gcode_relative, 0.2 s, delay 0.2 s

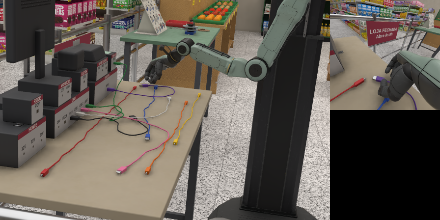R -63 -640 23, 24 -40 -88, -85 -53 1, 11, tips 22 35 129, 23 78 130, 8 52 89, -14 48 79. Base. Camera 2211 -177 574, -95 -15 -28, -18 98 7

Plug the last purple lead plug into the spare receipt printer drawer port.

G91 G1 X1.2 Y-1.1 Z-10.4 A-0.3 B-0.1 C0.0 S11.7
